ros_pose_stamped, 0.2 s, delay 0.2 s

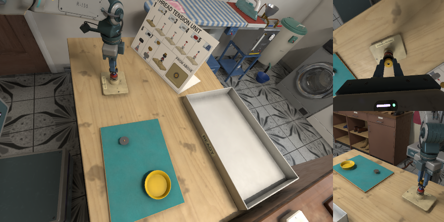R 583 270 113, 1 0 -100, 23 97 0, 24. Camera 562 -274 598, 32 49 -81, 94 -24 23
pose: {position: {x: 0.5825, y: 0.2696, z: 0.1130}, orientation: {x: 0.115, y: 0.993, z: -0.001, w: 0.006}}
gripper: {position: 0.0237}

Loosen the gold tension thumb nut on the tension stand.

pose: {position: {x: 0.5826, y: 0.2688, z: 0.1128}, orientation: {x: -0.287, y: 0.958, z: -0.008, w: 0.004}}
gripper: {position: 0.0134}
